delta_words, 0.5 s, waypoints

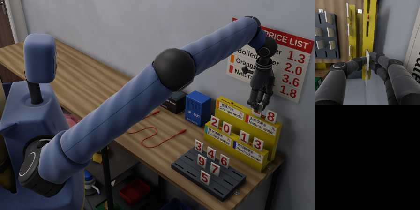R 400 796 1191, 5 100 7, 71 -9 70, 0, tips 0 -11 176, 15 10 178, -15 10 178. Base. Camera 1884, 0 55 83, 100 1 0

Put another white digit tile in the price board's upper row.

R down 8 tipaway 0t500519490i500484492m500486493 B500500500
